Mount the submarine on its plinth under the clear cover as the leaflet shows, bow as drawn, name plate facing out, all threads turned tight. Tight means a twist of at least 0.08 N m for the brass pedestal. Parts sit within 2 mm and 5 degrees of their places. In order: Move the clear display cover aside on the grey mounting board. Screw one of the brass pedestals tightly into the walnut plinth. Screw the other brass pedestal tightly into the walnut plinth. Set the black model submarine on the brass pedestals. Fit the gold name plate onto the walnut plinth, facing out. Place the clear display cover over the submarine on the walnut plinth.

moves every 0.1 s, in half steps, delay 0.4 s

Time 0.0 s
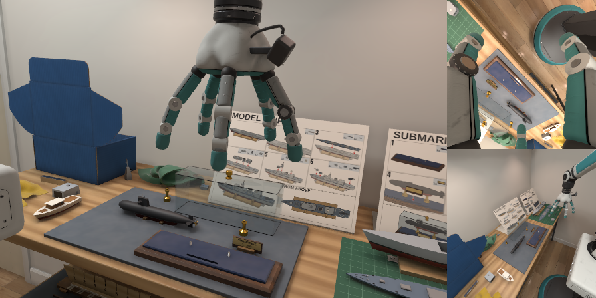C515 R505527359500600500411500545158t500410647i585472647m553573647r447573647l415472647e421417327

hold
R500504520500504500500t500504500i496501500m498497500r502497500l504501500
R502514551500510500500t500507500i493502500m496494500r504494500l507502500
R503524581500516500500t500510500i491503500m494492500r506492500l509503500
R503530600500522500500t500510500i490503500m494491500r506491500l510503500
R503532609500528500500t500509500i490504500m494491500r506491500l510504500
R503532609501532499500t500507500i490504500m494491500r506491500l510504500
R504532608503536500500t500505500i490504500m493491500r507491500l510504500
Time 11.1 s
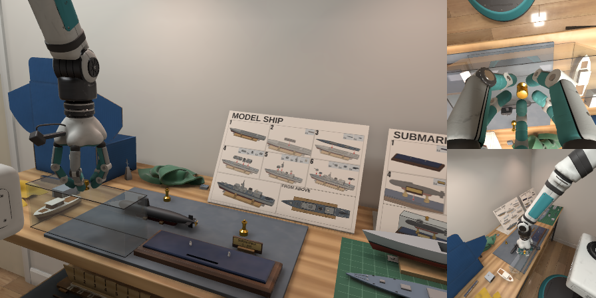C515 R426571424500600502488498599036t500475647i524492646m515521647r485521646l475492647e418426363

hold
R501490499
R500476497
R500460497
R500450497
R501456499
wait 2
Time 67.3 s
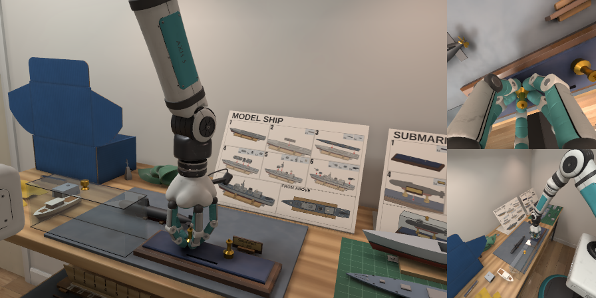C515 R488594409500600500475500403016t500485646i516496646m510513646r490514646l485495646e455443371

hold
R500500497t500499500i501500500m500501500r500501500
R500498497500490500500t500499500m501501500r500501500l499499500
R500498497500454500500t500497500i502499500m502502500r499503500l498499500
R500498497501414499500t500496499i504499499m503503499r498504499l496498499
R500498497501396499500t500496500i503499500m502502500l497499500
R501498499500392500500r499502500l497499500
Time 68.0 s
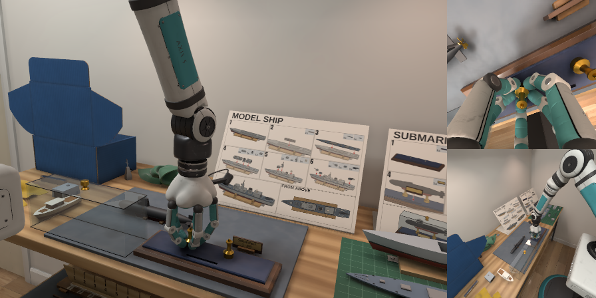C515 R488594409500600500476500403020t500483646i517495646m510515646r489515647l484495646e455443371

R500498500500392500500i501499501m501501501
R500498500500392500500t500499501i501499501l498499501
R500498497500392500500
R500498497500392500500t500499500m500501500
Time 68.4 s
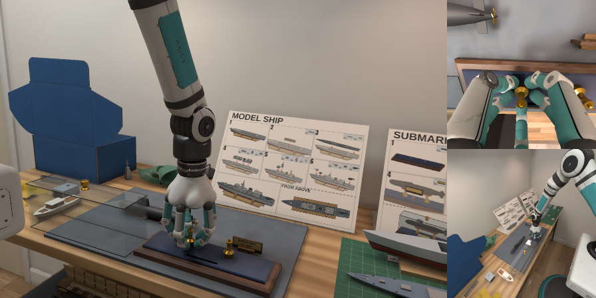C515 R488594408501600500536500407027t500479646i520494646m513517646r487518646l481494646e454443371

R500498497500392500500r499500500
R499498499500392500500
R499500499500392500500
R499500499500392500500
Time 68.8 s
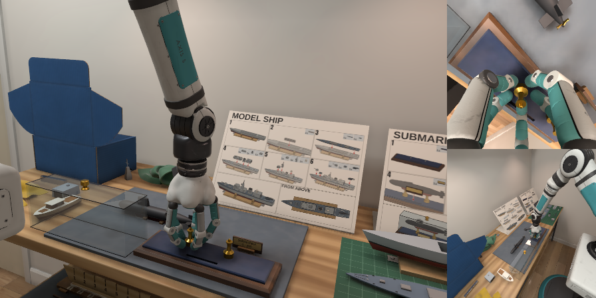C515 R489594408500600500596500471029t500478647i521493647m513518646r487519646l479493647e454443371

R501498499500392500500
R501498499500392500500
R500498497500392500500
R499500499500392500500
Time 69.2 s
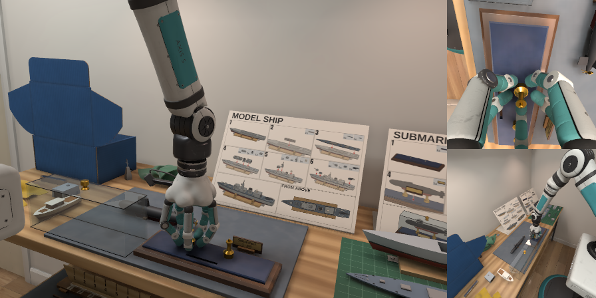C515 R488594409500600500588500548030t500477646i521493647m513519646r486518646l479493647e454443371

R499498499500392500500
R500498497500392500500
R500498497500392500500
R500498497500392500500
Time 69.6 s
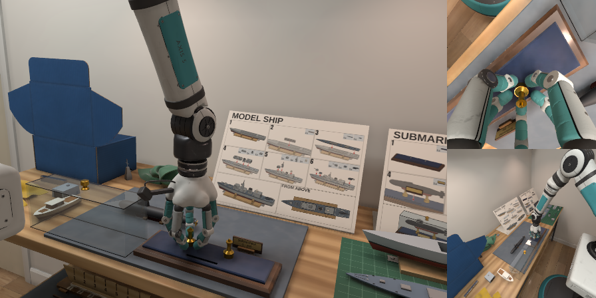C515 R488594409500600500526500596030t500477646i521493647m513519646r486518646l479493647e455443371

R500498500500392500500
R500498500500392500500
R499500499500392500500
R500500497501392499500
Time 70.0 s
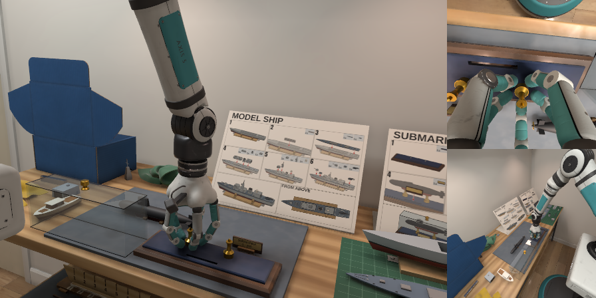C515 R488594408500600500449500586030t500477646i521493647m513519646r486518646l479493647e455443371

R500498497501392499500
R500498497500394500500
R499498499500394500500
R500498500500424500500
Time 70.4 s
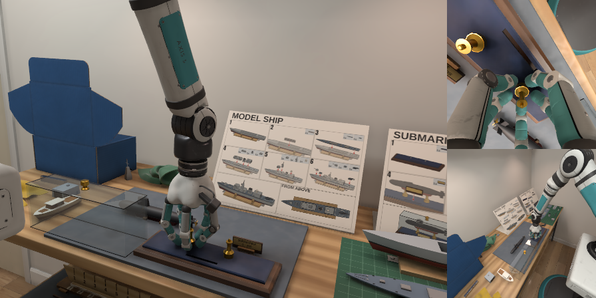C515 R488594409500600500406500533030t500477646i521493647m513519646r486518646l479493647e455443371

R500498497500466500500
R500498497
hold
Ri499500500l501501500
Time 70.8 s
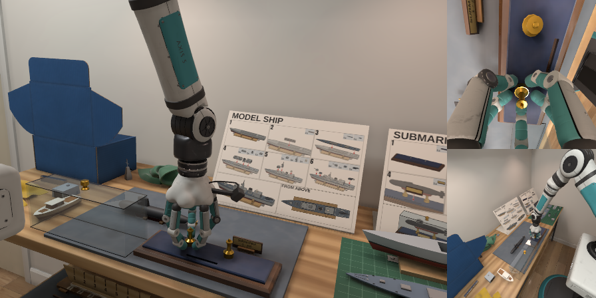C515 R488594409500600500409500458030t500477646i521493647m513519646r486518646l479493647e455443371

Rt500504500i496501500m498497500r502497500l504502500
Ri495502500m497496500r503496500l505502500
Rt500504500i495502500l505502500
Rt500504500i495502500m497496500r503496500l505502500
Rt500504500i496501500m497496500r503496500l504501500
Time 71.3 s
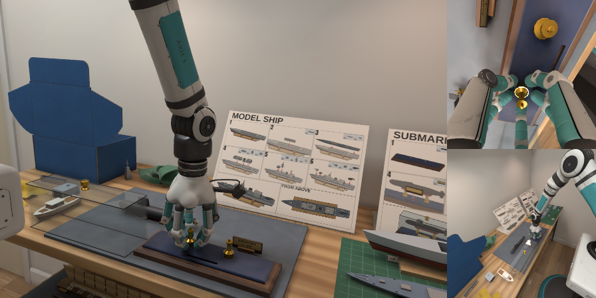C515 R488594408500600500413500452030t500477646i521493647m513519646r486518646l479493647e455443371

R499500499500502500500t500501500i498501499m500499500r501499500l502500499
R499500499500532500500t500502498i493502496m497495497r504496497l506502496
R499500499500572500500t500506496i488504493m494491494r506492494l511504493
R499500499500598500500t500508495i485505491m491490492r508489492l514504492
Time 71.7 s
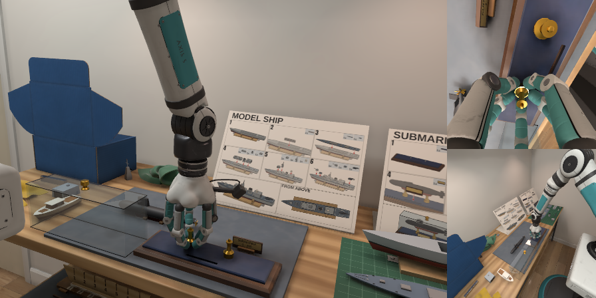C515 R489594408500600500412500452019t500483647i516495648m510514647r489514647l484495648e455443371

R499500499501604499500r507490493
R499500499501604499500i486506492
R500500500500604500500i487506492l513503493
R500500500500604500500m493492494
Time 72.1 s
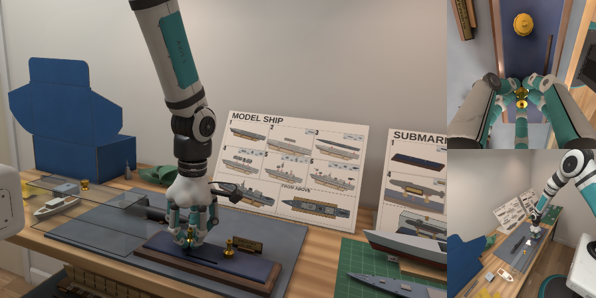C515 R488594408500600500400500494016t500484645i516494647m510513646r490513646l485496646e455443371

R500500500500604500500i487507492
R499500499500604500500
R500500497501604501500
R500500500501604501500
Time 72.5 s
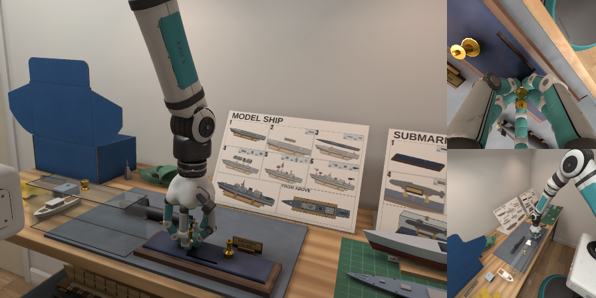C515 R488595408500600500418500558016t500484645i515494646m510513646r490513646l485495646e455443371

R500500500500604500500
R500500500500604500500
R500500500500604500500
R500500500500606500500
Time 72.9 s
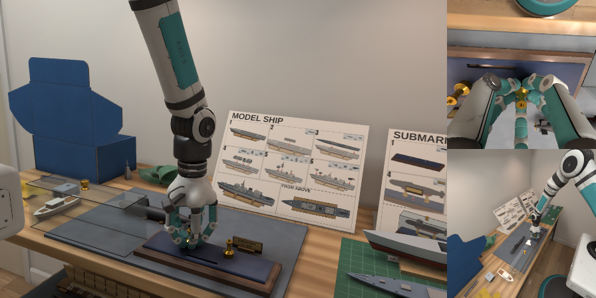C515 R488595408500600500491500600016t500484645i515494646m509513645r490512646l485495646e455443371

R500500500500604500500r507492494l514502492
R499500499500604500500
R499498499501604499500
R500498500501604499500
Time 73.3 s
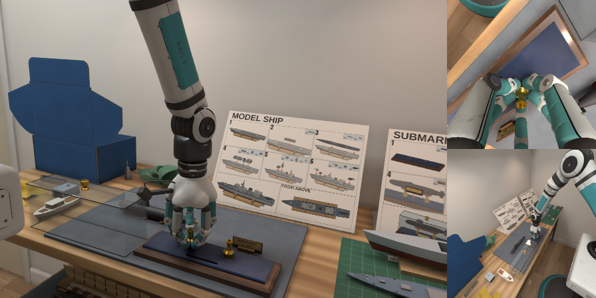C515 R488595408500600500555500583016t500484645i515494646m509513645r490512646l485495646e455443371

R501500499500604500500
R501500499500604500500
R501498499500604500500
R499498499500606500500
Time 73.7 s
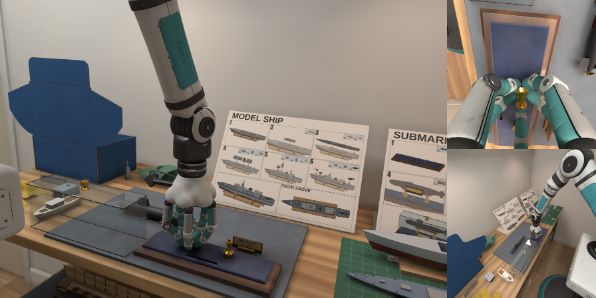C515 R488595408500600500598500521016t500484645i515495646m509513645r490513646l485495646e455443371

R499500499501606499500
R500498497501604499500
R500498497500604500500
R501500499500604500500
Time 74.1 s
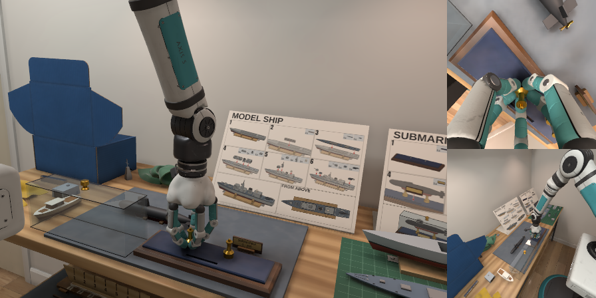C515 R488595408500600500579500439016t500484645i515495646m509513645r490513646l485495646e455443371

R500498497500594500500
R499498499500558500500
Ri487505492r509492494l513503493
hold
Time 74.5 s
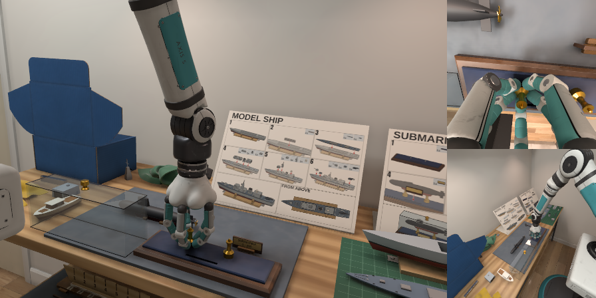C515 R488595409500600500514500401016t500484645i515495646m509513645r490513646l485495646e455443371

hold
Rt500504498i490504495m495493496r506494496l509502495
Rt500501500i497501499m499498499r502498499l503501499
R500498497500498500500t500499500i501500500m500501500r499500500l499500500
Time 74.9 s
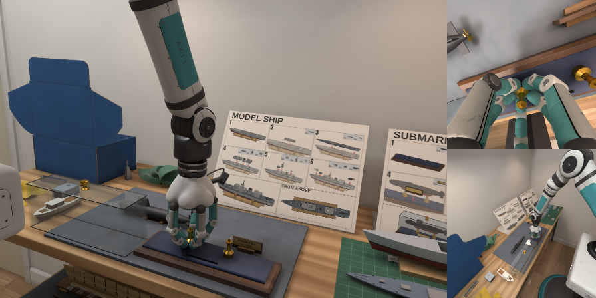C515 R488595409500600500489500401016t500484645i515495646m509513646r490513646l485495646e455443371

R500498497500490500500r500501500
R500498497500456500500t500499499i501500499m500501499r500501499
R499498499500418500500m501501500r500501500l499500500
R499498499501400501500t500497500i503499500m502502500r499503500l497499500
R501498499501396501500t500497500m502502500r498503500
R501498499500396500500t500498500i502499500m502502500r499502500
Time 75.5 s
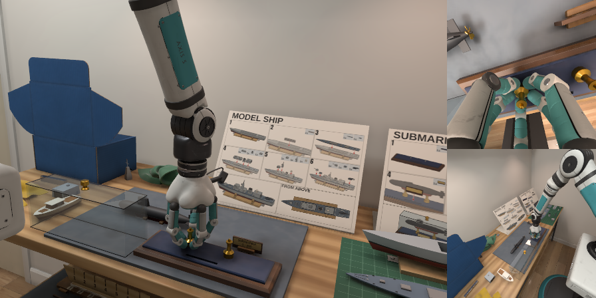C515 R488595408500600500496500400019t500483645i517494647m510515646r488514646l483495646e455443371

R500498497501396499500t500499500i502499500r499501500l497499500
R499498499500396500500t500499501i502499500r499501500
R499498499500396500500t500498501
R500498500500396500500t500498501m501501500r500502500
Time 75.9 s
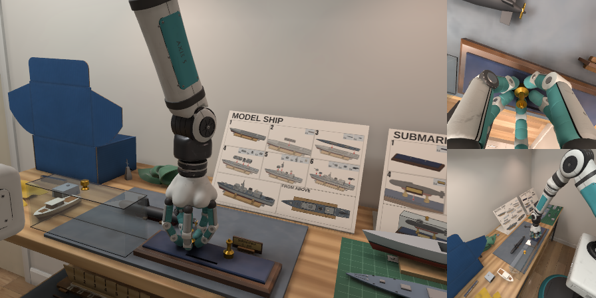C515 R488594408500600500563500423025t500480645i519494646m511517646r487516646l481494646e455443371

R501498499500396500500m501501501r500501501
R500498497500396500500
R500500497500396500500
R500498497500396500500
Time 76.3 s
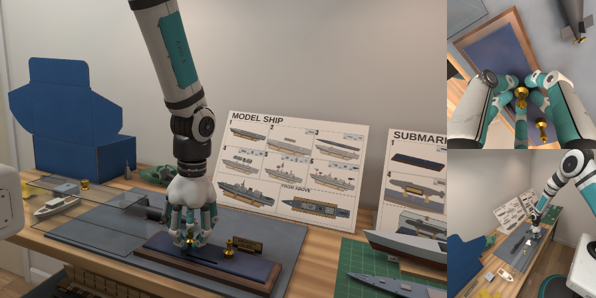C515 R488594409500600500600500498028t500478646i521493646m512518646r487518646l479493646e455443371

R499498499500396500500
R499498499500396500500
R499500499500396500500
R501500499500396500500
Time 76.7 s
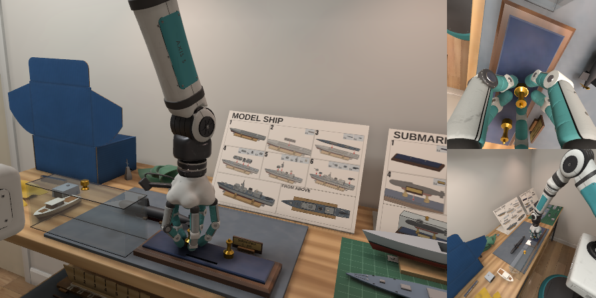C515 R488594408500600500579500561030t500478646i521493646m513519647r487518647l479493646e455443371

R501498499500396500500
R500498497500396500500
R499498499500396500500
R499498499500396500500
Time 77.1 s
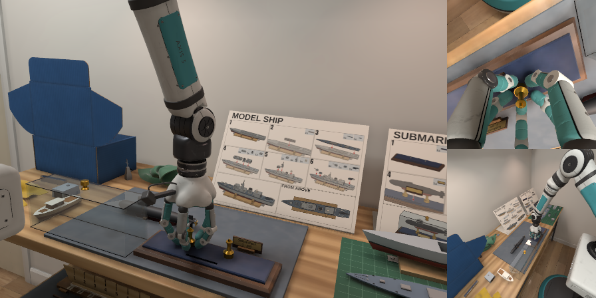C515 R488595409500600500505500600030t500478646i521493646m513519647r487518647l479493646e455443371

R499498499500396500500
R500498497500396500500
R500498497500396500500
R501498499500396500500
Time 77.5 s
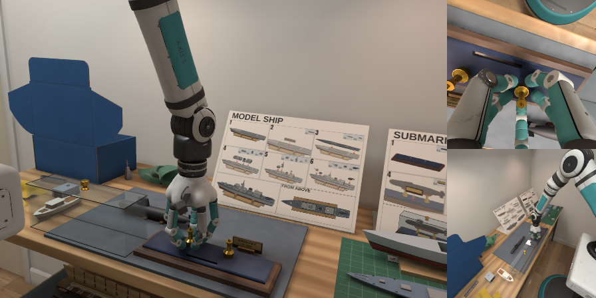C515 R488594409500600500434500575030t500478646i521493646m513519647r487518647l479493646e455443371

R500498500500396500500
R499500499500396500500
R500498497500416500500
R500498497500456500500
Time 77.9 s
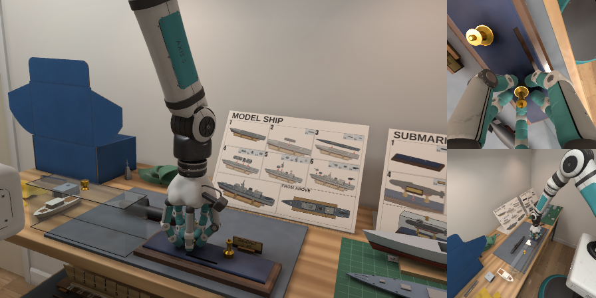C515 R488594408500600500400500508030t500478646i521493646m513519647r487518647l479493646e455443371

hold
hold
Ri499501500m499498499r501498499l501500500
Rt500504500i496502500m497495499r503496499l504501500
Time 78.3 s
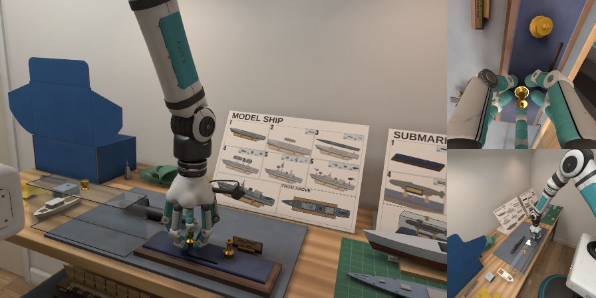C515 R488594409500600499412500453030t500478646i521493646m513519647r487518647l479493646e455443371

Rm497495500r503496500
Rt500504500i495501500l504501500
Rt500504500i495501500m497496500r503497500l505502500
R499500499503508500500t500504501i495501500m497496500r503496500
R499500499503544500500t500502501i499500500m499499500r501498500l502501500
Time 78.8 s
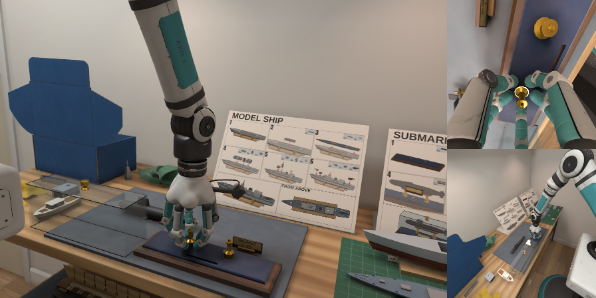C515 R488594408500600499412500452023t500480646i519494647m511516646r489516646l481494647e455443371

R500500497500582500500t500502498i494502496m496495496r503495497l505502497
R500502497499600501500t500506495i489504493m492491492r506491493l510503493
R499502499500604500500t500508494i486505491m490488491r508489491l514504491
R500500500500604500500i488505493m491490493r507490493
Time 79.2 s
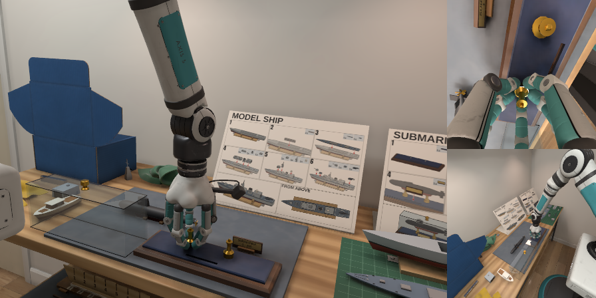C515 R488594408500600501407500464018t500483647i517494648m511514648r490514647l483495647e455443371

R500498500500604500500l512504493
R501498499500604500500
R500500497500604500500i488504493
R499498499500604500500
